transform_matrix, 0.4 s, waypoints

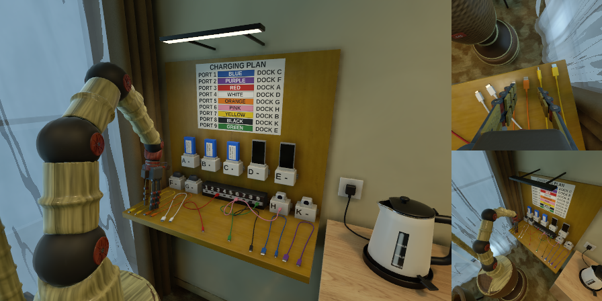R 503 263 49, -17 3 -98, 20 98 0, 49. Base. Camera -181 -457 552, 87 42 -26, 43 -90 0
matrix: -0.964 0.202 -0.171 0.503 0.200 0.979 0.034 0.263 0.175 -0.002 -0.985 0.049; gripper: 0.049
base: 0.000 0.000 0.000

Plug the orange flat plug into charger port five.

matrix: -0.965 0.199 -0.173 0.503 0.197 0.980 0.033 0.260 0.176 -0.003 -0.984 0.038; gripper: 0.026
